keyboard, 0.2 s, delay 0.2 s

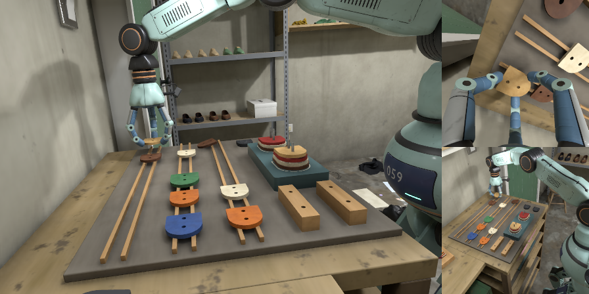R -197 178 741, 0 100 0, 12 0 -99, 48, tips 0 -32 146, 27 16 146, -28 16 146. Base. Camera 229, -2 28 96, 100 7 0

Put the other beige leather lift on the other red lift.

> d38 r20 s15 x15
